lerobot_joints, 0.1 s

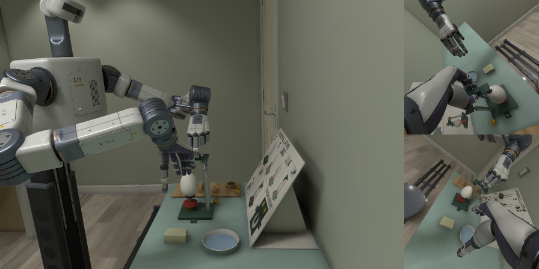R joints 55 48 -52 91 98 -81 -57, 532 -204 1031, 0 0 -100, -2 100 0, 96, tips 15 -12 123, 21 106 124, 4 106 125, -13 107 122, -28 104 102. L joints 56 30 -57 98 77 -73 -23, 522 30 1030, -1 0 -100, -20 98 0, 9, tips 15 -34 124, 24 -57 125, 7 -58 125, -10 -43 56, -22 -42 51. Torso joints 800. Base. Camera 853 -913 1340, -30 93 -24, 95 29 -6
{"right_j1.pos": 55.4, "right_j2.pos": 47.5, "right_j3.pos": -51.5, "right_j4.pos": 90.9, "right_j5.pos": 98.0, "right_j6.pos": -80.8, "right_j7.pos": -57.0, "right_grip.pos": 100, "right_thumb_x.pos": 15.0, "right_thumb_y.pos": -12.1, "right_thumb_z.pos": 123.1, "right_index_x.pos": 21.1, "right_index_y.pos": 105.7, "right_index_z.pos": 124.2, "right_middle_x.pos": 4.0, "right_middle_y.pos": 106.3, "right_middle_z.pos": 125.3, "right_ring_x.pos": -12.5, "right_ring_y.pos": 106.7, "right_ring_z.pos": 121.6, "right_little_x.pos": -28.1, "right_little_y.pos": 104.4, "right_little_z.pos": 102.2, "left_j1.pos": 56.4, "left_j2.pos": 30.2, "left_j3.pos": -57.2, "left_j4.pos": 98.4, "left_j5.pos": 77.1, "left_j6.pos": -72.6, "left_j7.pos": -22.8, "left_grip.pos": 10, "left_thumb_x.pos": 15.4, "left_thumb_y.pos": -33.7, "left_thumb_z.pos": 124.2, "left_index_x.pos": 23.9, "left_index_y.pos": -57.5, "left_index_z.pos": 125.5, "left_middle_x.pos": 6.5, "left_middle_y.pos": -58.3, "left_middle_z.pos": 125.3, "left_ring_x.pos": -10.4, "left_ring_y.pos": -42.8, "left_ring_z.pos": 55.8, "left_little_x.pos": -22.1, "left_little_y.pos": -42.1, "left_little_z.pos": 50.8, "t1.pos": 800.1, "forward.pos": 0.0, "left.pos": 0.0, "turn_left.pos": 0.0}

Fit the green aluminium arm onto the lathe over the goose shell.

{"right_j1.pos": 55.3, "right_j2.pos": 47.6, "right_j3.pos": -51.5, "right_j4.pos": 91.0, "right_j5.pos": 98.1, "right_j6.pos": -80.8, "right_j7.pos": -57.1, "right_grip.pos": 100, "right_thumb_x.pos": 14.9, "right_thumb_y.pos": -12.0, "right_thumb_z.pos": 123.1, "right_index_x.pos": 21.1, "right_index_y.pos": 105.6, "right_index_z.pos": 124.3, "right_middle_x.pos": 3.9, "right_middle_y.pos": 106.3, "right_middle_z.pos": 125.3, "right_ring_x.pos": -12.6, "right_ring_y.pos": 106.7, "right_ring_z.pos": 121.6, "right_little_x.pos": -28.1, "right_little_y.pos": 104.3, "right_little_z.pos": 102.2, "left_j1.pos": 56.2, "left_j2.pos": 30.0, "left_j3.pos": -57.2, "left_j4.pos": 98.1, "left_j5.pos": 77.1, "left_j6.pos": -72.4, "left_j7.pos": -23.4, "left_grip.pos": 0, "left_thumb_x.pos": 16.2, "left_thumb_y.pos": -47.1, "left_thumb_z.pos": 119.3, "left_index_x.pos": 21.9, "left_index_y.pos": -50.2, "left_index_z.pos": 123.4, "left_middle_x.pos": 6.0, "left_middle_y.pos": -51.5, "left_middle_z.pos": 122.3, "left_ring_x.pos": -10.1, "left_ring_y.pos": -42.2, "left_ring_z.pos": 56.1, "left_little_x.pos": -21.7, "left_little_y.pos": -42.1, "left_little_z.pos": 50.7, "t1.pos": 800.2, "forward.pos": 0.0, "left.pos": 0.2, "turn_left.pos": 0.0}
